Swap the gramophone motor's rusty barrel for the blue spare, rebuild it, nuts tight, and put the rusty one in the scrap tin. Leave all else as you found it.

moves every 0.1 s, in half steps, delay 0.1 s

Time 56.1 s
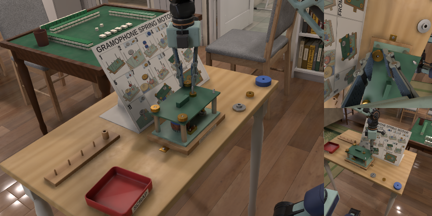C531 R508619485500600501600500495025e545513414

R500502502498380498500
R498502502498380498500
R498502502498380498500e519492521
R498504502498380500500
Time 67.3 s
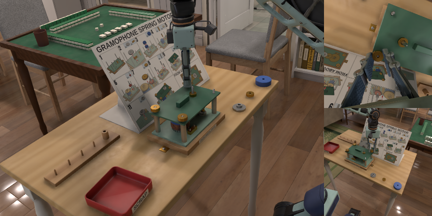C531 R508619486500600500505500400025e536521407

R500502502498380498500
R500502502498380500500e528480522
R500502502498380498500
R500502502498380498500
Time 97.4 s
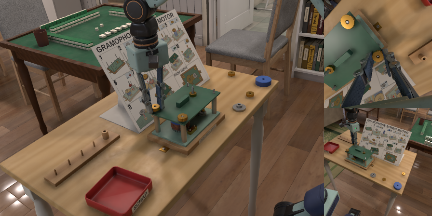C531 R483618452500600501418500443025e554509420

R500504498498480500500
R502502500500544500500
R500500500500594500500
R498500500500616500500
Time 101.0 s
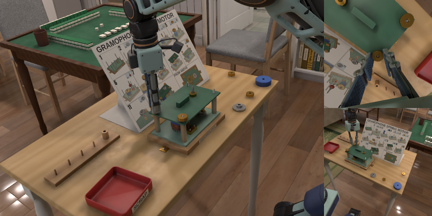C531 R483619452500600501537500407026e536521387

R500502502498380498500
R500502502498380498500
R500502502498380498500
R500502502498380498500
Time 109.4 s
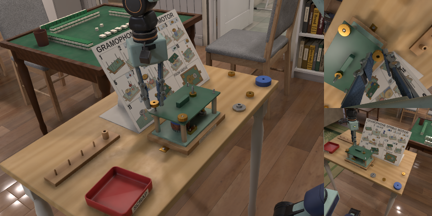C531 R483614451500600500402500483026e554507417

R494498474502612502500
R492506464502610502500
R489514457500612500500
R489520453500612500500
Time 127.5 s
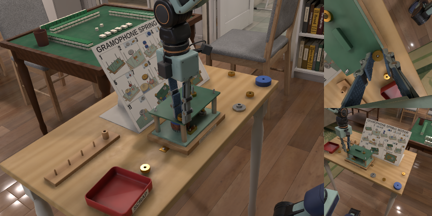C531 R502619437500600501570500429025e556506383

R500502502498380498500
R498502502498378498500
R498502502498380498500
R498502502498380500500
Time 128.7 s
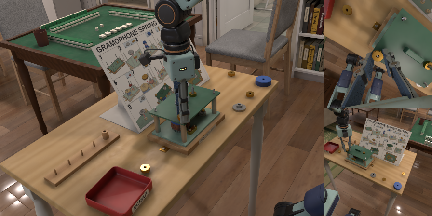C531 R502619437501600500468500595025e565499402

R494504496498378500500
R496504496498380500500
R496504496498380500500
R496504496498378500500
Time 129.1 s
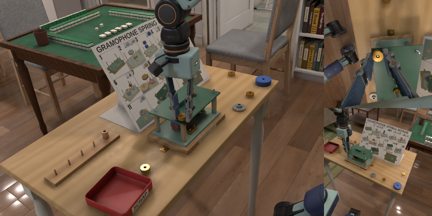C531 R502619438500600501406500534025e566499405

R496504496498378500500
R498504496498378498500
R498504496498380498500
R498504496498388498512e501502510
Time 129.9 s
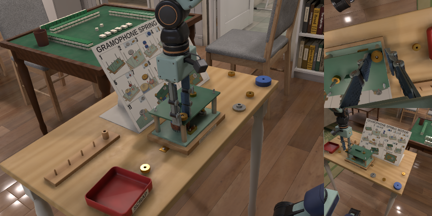C531 R502619437500600500440500420037e568499411

R500500500500614500500
R500500502502618500500
R500500500502622500500
R500500500502620502500
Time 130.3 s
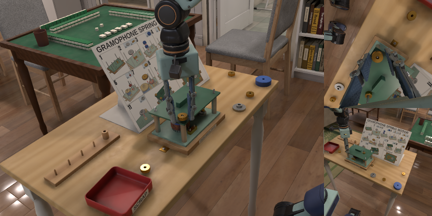C531 R502619437500600500400500493037e567499408

R500500500500620502500
R500500500500620502500e491502479
R500500500500620500500
R500500500500620500500
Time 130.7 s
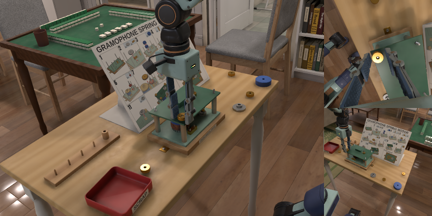C531 R502619437500600500432500574037e566499404

R500500502502620500500
R500500500502618500500
R500500498500620502500
R500500500500620502500
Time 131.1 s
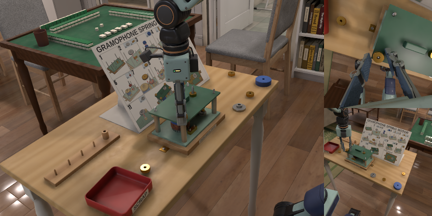C531 R502619437500600500516500599037e564500400

R500500500500620500500e486506473
R500500500502618500500
R500500500502620502500
R502500502500620502500
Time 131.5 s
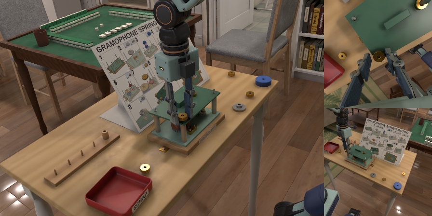C531 R502619437500600500587500549037e562501395

R500500502500620502500
R498498500502618500500e482514465
R500498498502618500500
R500500500500620502500
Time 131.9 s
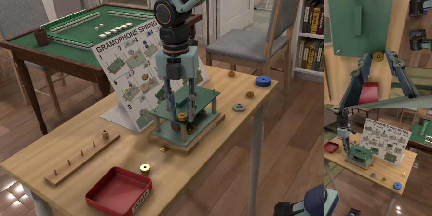C531 R502619437500600500593500462037e559503389

R502500500500620502500e477520459
R500500502502620502500
R498500498502618502500
R500500500500610502481
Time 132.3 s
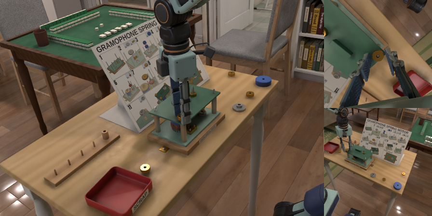C531 R502619437500600500528500404037e554507380

R500500500500570500500
R500500500500526500500
hold
hold
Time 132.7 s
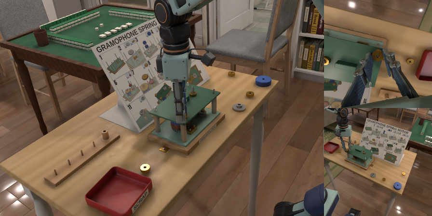C531 R502619437500600500485500401026e551511375

hold
R500500500500500500492
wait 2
R500500500500450498500
R500500500500400498500
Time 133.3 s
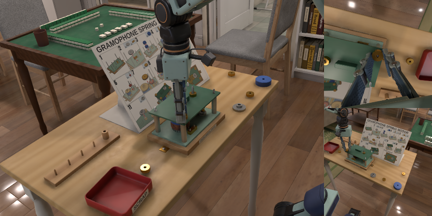C531 R502619437500600500489500401025e551511375

R500502500498382498500
R500502500498380498500e523476541
R500502502498380498500
R500502502498380500500
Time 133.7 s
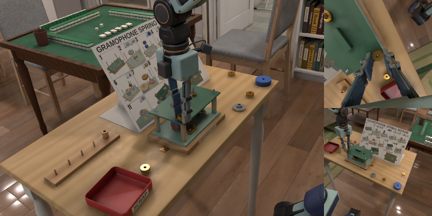C531 R502619437500600501570500429025e556505383

R500502502498380500500
R498502502498380498500e514490529
R498502502500380498500
R498502502500380498500
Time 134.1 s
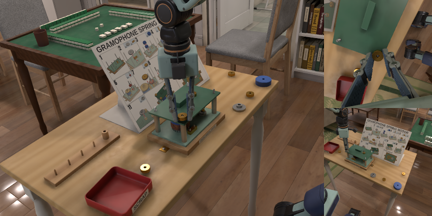C531 R502619437500600500599500511025e560502391

R496502502498382498500
R496504502498382498500
R496504502500380500500
R496504500500380500500
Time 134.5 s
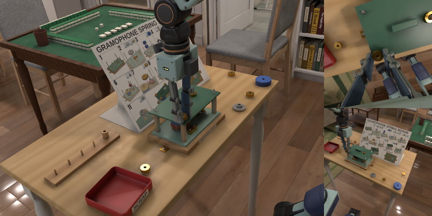C531 R502618437501600500554500584025e563500397

R494504500498380500500e503498516
R494504500498380500500
R494504498498380500500
R494504498498380500500
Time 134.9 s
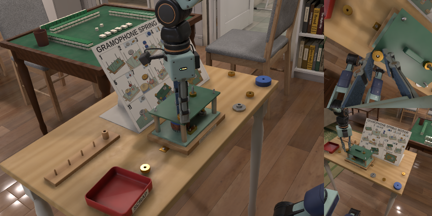C531 R502618437500600500468500595025e565499401

R494504498498380500500
R496504496498380500500
R496504496498382498500
R496504496498382498500
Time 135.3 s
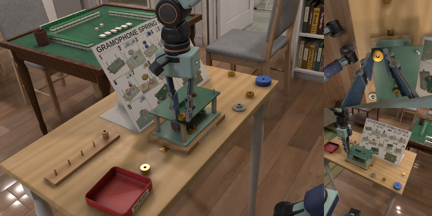C531 R502618438500600501406500533025e567499406

R496504496498380498500e501500510
R498504496498378500500
R498504496498380500500
R498504496498388498512
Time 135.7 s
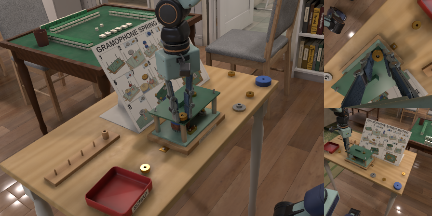C531 R502618438500600501415500447025e568499409

R498504496498428498500
R498504496498480500500
R500502500500546500500
R502500500500594500500
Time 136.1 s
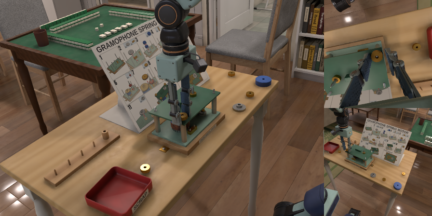C531 R502619437500600500440500420037e568499411

R500500500500616502500
R500500500500620502500
R500500500500620500500
R500500500502620500500e491502479
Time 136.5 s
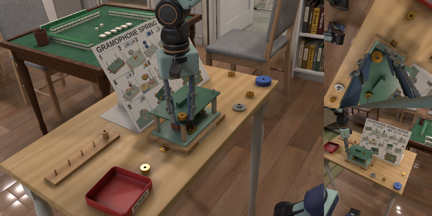C531 R502619437500600500400500493037e568499408

R500500500502620500500
R502500500500618500500
R500500502500620502500
R500500500502620502500
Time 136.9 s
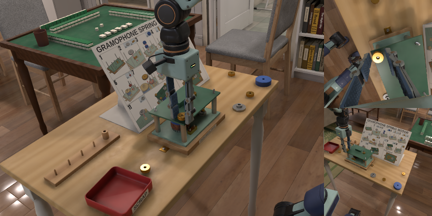C531 R502619437500600500432500574037e566499405

R500500500502620500500
R500500500500620500500e488506477
R500500500500620502500
R500500498500620502500
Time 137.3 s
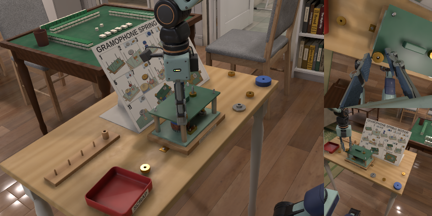C531 R502619437500600500516500599037e564500400

R500500500500620500500
R500500502500620500500
R500500500502618502500e486506471
R500500500502620502500
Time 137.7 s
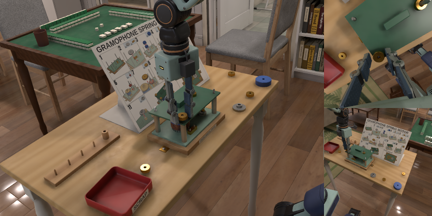C531 R502619437500600500587500549037e562501396

R500500500500618502500
R500498500500618502500
R500500500500618500500
R500500500500620500500e477520459
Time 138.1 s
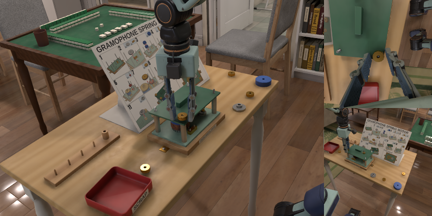C531 R502619437500600500593500462037e559502390

R500500500502620502500
R500498500502610502481
R500500500500570500500
R500500500500520500500
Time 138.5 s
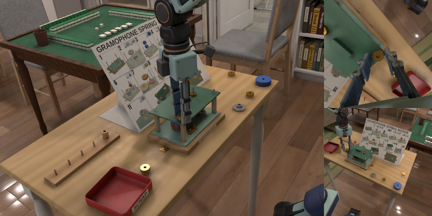C531 R502618437500600500535500406030e555507381

R500502500500456500500
R500502500500404498500
R500502500500382498492
R500502502500378498500
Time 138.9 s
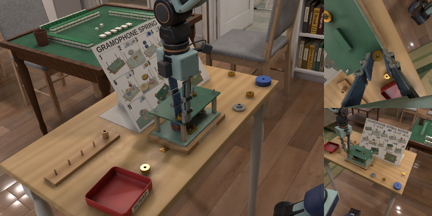C531 R502618437500600500569500428025e556505384

R500502502498378498500
R498502502498380498500e512490531
R498502502498380498500
R498502502498380498500
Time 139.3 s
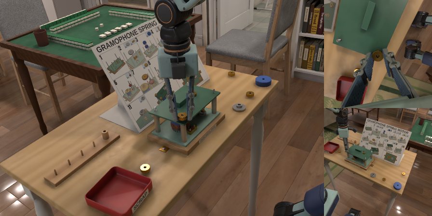C531 R502618437500600500599500510025e561502391

R496502502498380498500
R496504502500380498500
R496504500500380500500
R496504500500380500500e507498516
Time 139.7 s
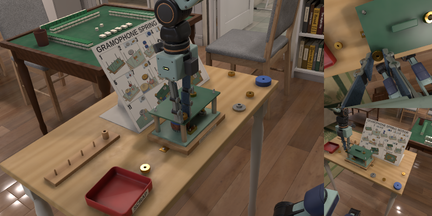C531 R502618437500600500554500584025e563500398

R496504500498380500500
R494504500498380500500
R494504498498382500500
R494504498500378500500
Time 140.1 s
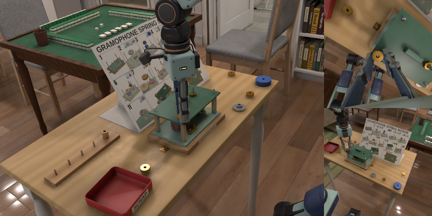C531 R502618437500600500468500595025e565499402

R496504498500380500500
R496504496498380500500
R496504496498380498500
R496502496498380498500e501500510
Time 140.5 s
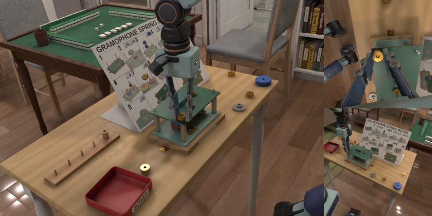C531 R502618438500600500406500534025e567499406

R498502496498378500500
R498500496498378500500
R498500496498380500500
R498498496498388500500
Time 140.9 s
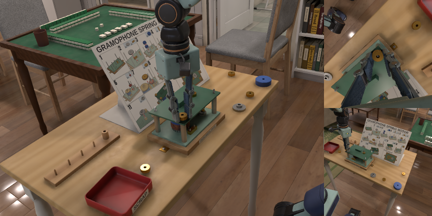C531 R502618438500600501415501447025e568499409

R498498496498428500500
hold
hold
hold
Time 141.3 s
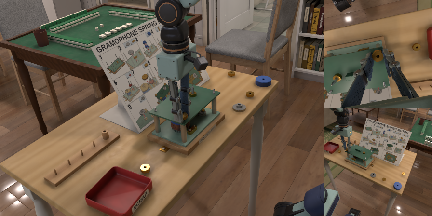C531 R502618438500600500445500417025e569499411

R500494498500544500500
R500486498500588500500
R500480496500606502500
R498480496500606502500
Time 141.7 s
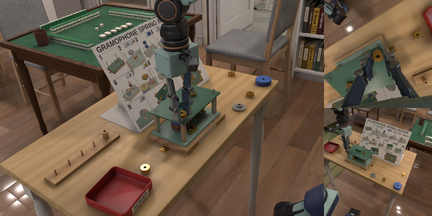C531 R502616437500600500416500446025e569498410

R498484494500606500500
R495490490500604500500
R493498482502604500500e492500476
R490502475502606500500
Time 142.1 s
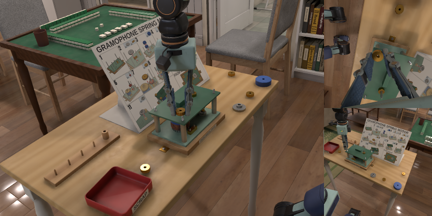C531 R501613436500600500402500521025e570498407

R486510465500606500500
R485516463500604500500
R485520459500602502500
R485522455500604502500
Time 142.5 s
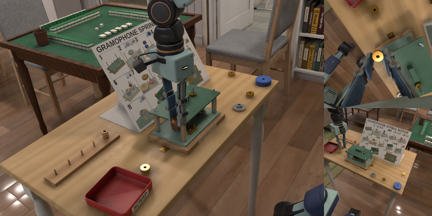C531 R498615428500600500446500584025e567498402

R485524457500606502500
R483526461500604502500
R485528461500606502500e473514462
R485530461500606502500
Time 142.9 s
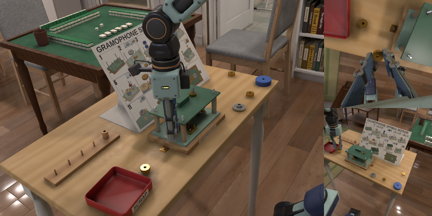C531 R495621419500600500521500598025e563500396

R485532461500604502500
R486534465500604502500
R486536467500606502500
R488536467500606502500
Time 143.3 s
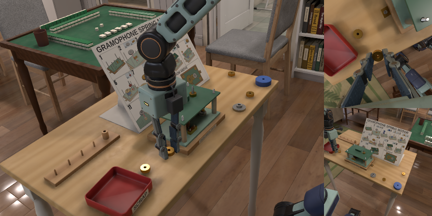C531 R492628411500600500584500554025e557504387

R490538471500604502500
R490540477500604502500
R493540482500604502500
R495538490500598502500e477534453
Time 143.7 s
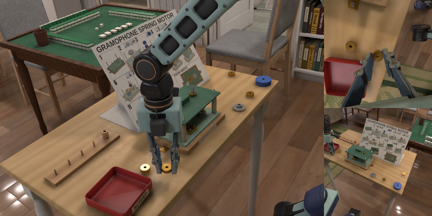C531 R489637405500600500597500477025e551510378

R500532496500566502500
R500526498500532500500
R500518500500512500500
R500512500
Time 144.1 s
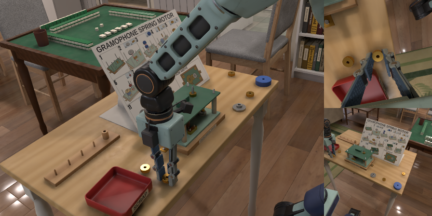C531 R489644404500600500580500440025e547516371

hold
hold
R500500500
hold
hold
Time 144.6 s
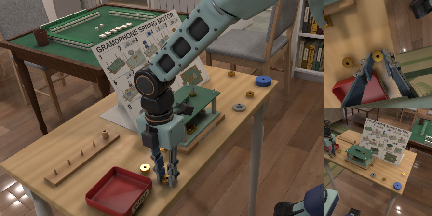C531 R489644404500600500579500439025e546516371

hold
R500500500500500500517
hold
hold
hold
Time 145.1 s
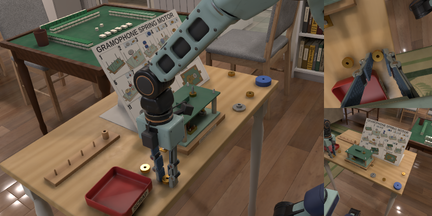C531 R489644404500600500579500439033e546516371

hold
hold
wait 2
R500482500
R502460504500500500488
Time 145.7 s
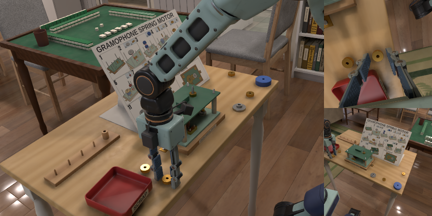C531 R489644404500600500579500439042e546516371

R505438520
R511428541
R518428563
R523434579
